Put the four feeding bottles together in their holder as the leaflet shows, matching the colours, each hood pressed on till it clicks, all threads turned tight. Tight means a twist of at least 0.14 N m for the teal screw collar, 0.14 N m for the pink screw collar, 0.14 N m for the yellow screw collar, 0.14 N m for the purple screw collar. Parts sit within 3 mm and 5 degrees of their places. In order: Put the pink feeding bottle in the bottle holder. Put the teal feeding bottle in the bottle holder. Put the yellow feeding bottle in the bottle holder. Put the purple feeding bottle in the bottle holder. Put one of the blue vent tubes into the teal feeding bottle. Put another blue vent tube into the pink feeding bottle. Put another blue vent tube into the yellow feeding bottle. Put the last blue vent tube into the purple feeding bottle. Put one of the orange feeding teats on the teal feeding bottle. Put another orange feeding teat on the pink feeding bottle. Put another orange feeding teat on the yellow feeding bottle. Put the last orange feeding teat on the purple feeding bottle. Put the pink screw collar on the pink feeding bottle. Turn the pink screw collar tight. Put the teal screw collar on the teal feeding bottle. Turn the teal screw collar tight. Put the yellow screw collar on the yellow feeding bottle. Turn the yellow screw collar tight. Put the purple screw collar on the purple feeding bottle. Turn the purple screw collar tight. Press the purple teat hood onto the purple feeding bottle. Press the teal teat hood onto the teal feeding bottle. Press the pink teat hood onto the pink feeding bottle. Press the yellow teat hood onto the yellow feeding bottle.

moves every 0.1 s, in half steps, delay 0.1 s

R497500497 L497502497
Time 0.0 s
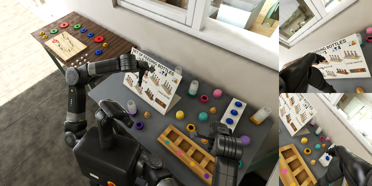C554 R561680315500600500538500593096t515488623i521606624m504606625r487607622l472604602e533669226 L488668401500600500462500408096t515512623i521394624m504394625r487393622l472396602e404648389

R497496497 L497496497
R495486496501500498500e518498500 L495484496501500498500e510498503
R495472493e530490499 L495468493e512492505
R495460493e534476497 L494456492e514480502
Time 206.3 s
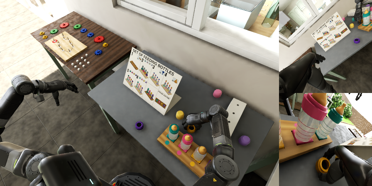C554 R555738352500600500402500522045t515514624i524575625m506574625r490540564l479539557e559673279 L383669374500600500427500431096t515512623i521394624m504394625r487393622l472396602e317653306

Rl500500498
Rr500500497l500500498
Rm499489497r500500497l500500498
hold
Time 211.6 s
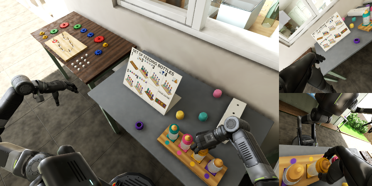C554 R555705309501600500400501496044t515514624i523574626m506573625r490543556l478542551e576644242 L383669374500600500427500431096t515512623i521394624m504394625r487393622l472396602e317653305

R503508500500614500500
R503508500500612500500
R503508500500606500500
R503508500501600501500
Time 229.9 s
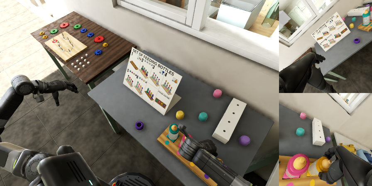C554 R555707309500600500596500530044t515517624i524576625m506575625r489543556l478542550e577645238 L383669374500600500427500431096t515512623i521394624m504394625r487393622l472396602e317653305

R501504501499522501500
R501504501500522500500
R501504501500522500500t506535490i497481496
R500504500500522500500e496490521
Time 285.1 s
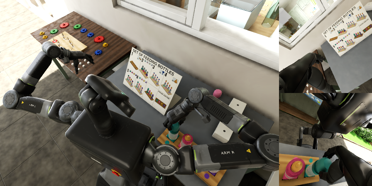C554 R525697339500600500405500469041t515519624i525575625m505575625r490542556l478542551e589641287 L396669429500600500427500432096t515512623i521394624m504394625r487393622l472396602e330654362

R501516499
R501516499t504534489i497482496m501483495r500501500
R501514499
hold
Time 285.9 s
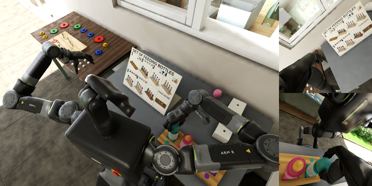C554 R525699338500600500405500469042t515518624i524575625m507576625r490543556l478542551e589642287 L396669429500600500427501432096t515512623i521394624m504394625r487393622l472396602e330654362

R503526500
R504530501t503534490i498483496m499483495
R504532501
R504532501
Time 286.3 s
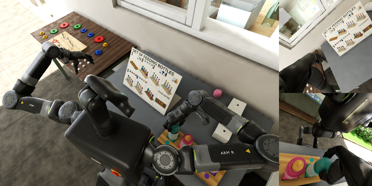C554 R525700338500600500405500470041t515518624i524574625m506575624r490543556l478542551e589642287 L396669429501600500427501432096t515512623i521394624m504394625r487393622l472396602e330654362

hold
hold
hold
hold
R503514500t503531492i498486498m500486497
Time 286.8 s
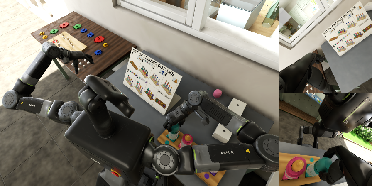C554 R525701338500600500405500470041t515518624i525574624m506574624r490543556l478542551e589643287 L396669429501600500427501432096t515512623i521394624m504394625r487393622l472396602e330654362

R503502500t501514498i499494499m500494499
R503502500t500499500i499500500m500499500
Rt500499500i500501500m500501500
Rt500499500i500501500m500501500
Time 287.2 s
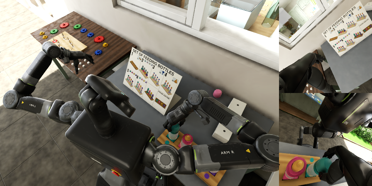C554 R525700338499600500405499469044t515516624i525575625m505575624r490543556l478542551e589643287 L396669430500600500427500432096t515512623i521394624m504394625r487393622l472396602e330654362

Rt500499500i500502500m500502500
Rt500497500i500504500m500503500
R504496501500504500500t500490500i499511500m500511500r500498503l500499504
R503474503500510500500t500490500i499511500m501512501r500499503l500499503e498484484
R504446504500520500500t500493500m501508501r500498507l501498506e497476472
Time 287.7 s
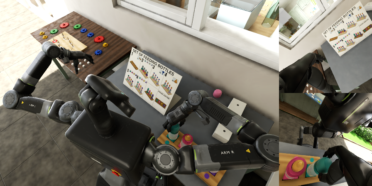C554 R525700338500600500405500470054t515512624i525580625m505580624r490543557l478541552e589643286 L396669429500600500427500432096t515512623i521394624m504394625r487393622l472396602e330654362

R510414510500534500500t500498500r500500504l500500503
R529408525500550500500r500500504l500500503
R562442554500566500500r500500502l500500502
R586486575500578500500r500500502
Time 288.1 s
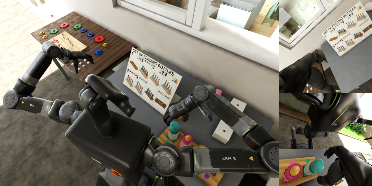C554 R527685341500600500400500491068t515505624i524588625m506589625r490541563l478540557e589639279 L396669429501600500427501432096t515512623i521394624m504394625r487393622l472396602e330654362

R593522582500584500500e498512470
R588538576500588500500r500499501l501500501e497508475
R579540571500590500500r500499501
R572538564501590499500
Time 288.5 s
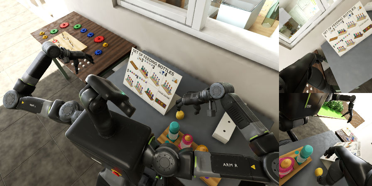C554 R544685355499600500411500546068t515505624i524588625m506589625r490541565l478540559e588641273 L397668429500600500427500432096t515512623i521394624m504394625r487393622l472396602e330654362

R567536560501590499500r500500501l500499501
R563534558501590499500
R562534557501592499500
R560534556500592497500e502484524
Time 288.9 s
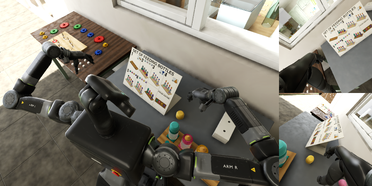C554 R558692367499600500454500589068t515505624i524588625m506589625r490540566l479539560e588643271 L396669429500600500427500432096t515512623i521394624m504394625r487393622l472396602e330654362

R560534556500590497500e502476541
R559532557500590497500e502474558
R560534558501590499500e501476571
R563534558501590499500e497478586
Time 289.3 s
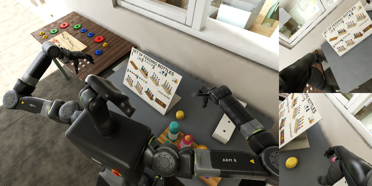C554 R570697377499600499514501599068t515505624i524588625m506588625r490540566l479539560e589640278 L396668429500600500427501432096t515512623i521394624m504394625r487393622l472396602e330654362

R566536561500590497500e493480599
R570538565500590497500e486484612
R578542572500592497500
R585544576500588497500
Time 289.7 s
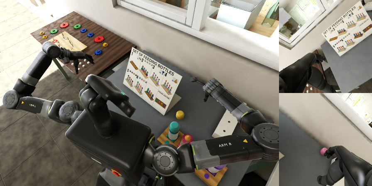C554 R583703389499600500569501573068t515505624i524588625m506588625r490540566l479539560e588637296 L396669429500600500427500432096t515512623i521394624m504394625r487393622l472396602e330654362

R586548581500582497500
R586548581500572497500
R578552572499558499500e447542618
R570556565499548499500e438550610
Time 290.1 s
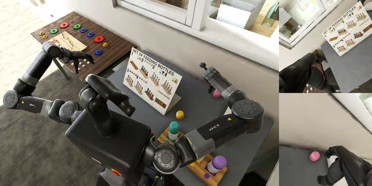C554 R601712404499600500597501525068t515505624i524588625m506588625r490540566l479539560e582641321 L396669430500600500427500432096t515512623i521394624m504394625r487393622l472396602e330654362

R550558546500536497500
R524558524500524497500
R509544506500514497500
R501524499
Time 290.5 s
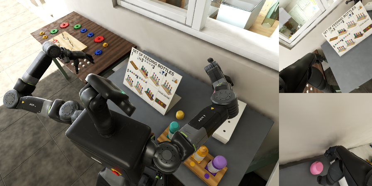C554 R611722413499600500600501498068t515505624i524588625m506588625r490540566l479539560e572651339 L397669430500600500427500432096t515512623i521394624m504394625r487393622l472396602e330654362

hold
hold
hold
hold
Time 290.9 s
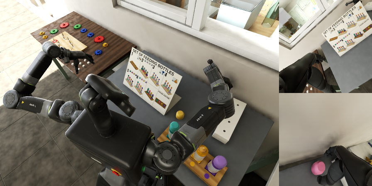C554 R611724413500600500600500496068t515505624i524588625m506588625r490540566l479539560e571653340 L396669430500600500427500432096t515512623i521394624m504394625r487393622l472396602e330654362

hold
hold
R501502496
hold
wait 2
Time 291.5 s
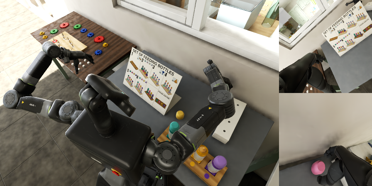C554 R611725413500600500600500496068t515505624i524588625m506588625r490540566l479539560e571653340 L396669430500600500427500432096t515512623i521394624m504394625r487393622l472396602e330654362

R501514499t500505500i500494500m500496500
R501530499501500501500t500506500i500493500m500495500
R500544500t500506500m500495500
R500550500t500505500i500494500m500495500
R500544500t500504500i500495500m500495500
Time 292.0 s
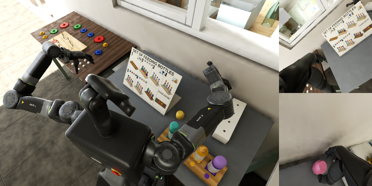C554 R611729413500600500600500496057t515510624i524582625m506584625r490540566l479539560e570656340 L396669430500600500427500432096t515512623i521394624m504394625r487393622l472396602e330654362

R500534497t500504500i500495500m500495500
R501518499t500504500i500495500m500495500
Rt500504500m500495500
Rt500499500i500499500m500495500
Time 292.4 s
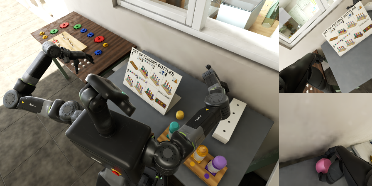C554 R611736413500600500600500496047t515515624i524576625m506578625r490540566l479539560e569660341 L396669430500600500427500432096t515512623i521394624m504394625r487393622l472396602e330654362

Rt500505500i500499500m500498499
Rt501519497i499492499m500493498r500500498l500501498
Rt503532492i498486497m499487495r500500497l501500497
Rt503534491i498484497m499484495l501500497
R500490497500498500500t503534490i498482496m499482494r500500497l501501497
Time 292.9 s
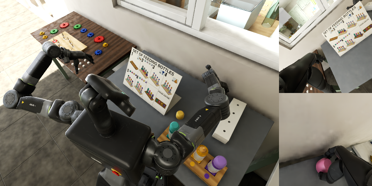C554 R611736413500600500600500496042t515518624i524574625m506576625r490540564l479539558e569660342 L396669430500600500427500432096t515512623i521394624m504394625r487393622l472396602e330654362

R500470494500492500500t502533490r500500497l501500497e517464486
R490452482500482500500r500500497l500500498
R472446459500470500500r500500497l500500498
R458448440500462500500
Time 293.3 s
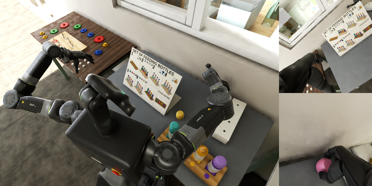C554 R610731412500600500600500502041t515518624i524573625m505575625r490540561l479539555e572655338 L396669430500600500427500432096t515512623i521394624m504394625r487393622l472396602e330654362

R448450424500450500500r500501497l500501498
R436454413499438501500e557444369
R429456406500424503500e553470351
R429458409500414503500r499501498l500501499e543492347
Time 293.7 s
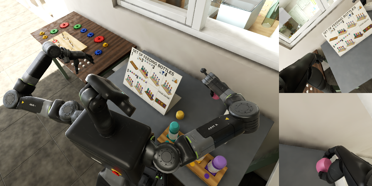C554 R600720399501600500594499534041t515518624i524573625m505575625r490541558l479540553e584643317 L397669430500600500427500432096t515512623i521394624m504394625r487393622l472396602e330654362

R436460416499410501500e527500348
R444464423499408501500e513502363 Le501500501
R447468429499408501500e502508377
R449472434500408503500e495516387
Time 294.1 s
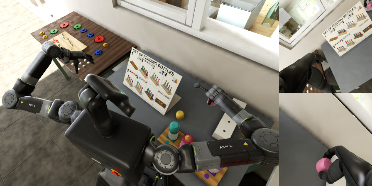C554 R587711382501600500559500581041t515518624i524573625m505575625r490542556l478541552e589642288 L397668429501600500427501432096t515512623i521394624m504394625r487393622l472396602e330653362

R454470439500408503500
R457472441499410501500t501533490m501483495r500501499l500501499
R455472443500410500500
R455472443501408501500
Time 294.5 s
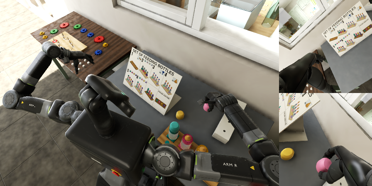C554 R577705369500600499502501600041t515518624i524573625m506576625r490542556l478542551e588646269 L396669429500600500427500432096t515512623i521394624m504394625r487393622l472396602e330653362

R455472440500408503500
R454470439499406501500
R452468437499406501500
R449468434499408501500
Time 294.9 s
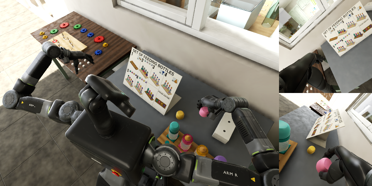C554 R567699357501600500443501582041t514518624i524573625m507576625r490543555l478542551e586649263 L396669429500600500427500432096t515512623i521394624m504394625r487393622l472396602e330653362

R445464427497408503500
R439460419497408503500e499488507
R434456413497410503500e499484504
R426452404499414501500e497486497
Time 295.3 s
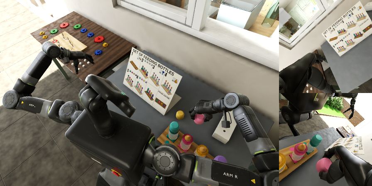C554 R556692343501600500406501534041t514518624i524573625m507576625r490543555l478542551e586648262 L397669429500600500427500432096t515512623i521394624m504394625r487393622l472396602e330653362

R432476409499424501500
R446520426497436500500
R467554454496454501500
R484564479496472501500
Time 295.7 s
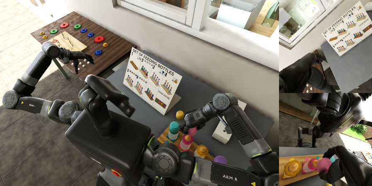C554 R542687326501600501402501482041t514518624i524573625m507576625r490543555l478542551e586648261 L396669429500600500427500432096t515512623i521394624m504394625r487393622l472396602e330653362

R499550496499488501500
R501526501
Rt504533490m499482495
R501502501
